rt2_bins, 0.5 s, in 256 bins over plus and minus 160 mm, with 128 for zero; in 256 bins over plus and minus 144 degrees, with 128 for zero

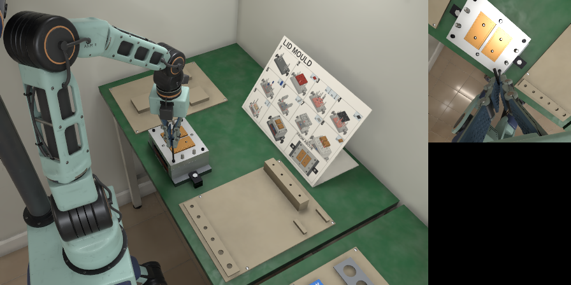R 289 258 171, -1 1 -100, 89 -46 -2, 4. Base. Camera 115 -566 1059, 23 64 -73, 94 -33 1

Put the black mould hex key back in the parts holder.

0 128 128 135 128 128 128 255 128 128 128
